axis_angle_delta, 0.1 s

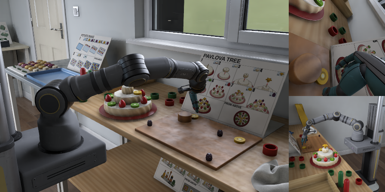R 640 -105 64, 13 -11 -98, 64 77 0, 32, tips 13 9 104, 13 71 105, 6 37 62. Base. Camera -300 -832 515, 63 71 -32, 75 -66 -1

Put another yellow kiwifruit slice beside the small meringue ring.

position: 0.2 0.7 -2.3; gripper: 3.3; thumb: 0.0 0.0 0.0; index: 0.0 0.0 0.0; middle: 0.0 0.0 0.0
base: 0.0 0.0 0.0
